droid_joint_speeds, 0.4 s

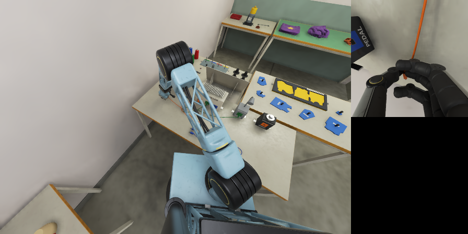R joints -36 58 -9 92 -14 1 -104, 817 392 49, 48 15 -87, -78 52 -35, 1, tips 0 -26 181, 30 -18 148, 0 -1 167, -30 -22 139. Torso joints 595. Base. Camera 9 210 932, 53 5 -85, 9 -100 0

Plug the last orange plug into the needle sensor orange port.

[-0.09, -0.17, -0.10, 0.20, 0.09, -0.07, 0.13, 1.00, 0.000, 0.000, 0.000, 0.000, 0.000, 0.000, 0.000, 0.000, 0.000, 0.000, 0.000, 0.000, 0.000, 0.000, 0.000, 0.000]
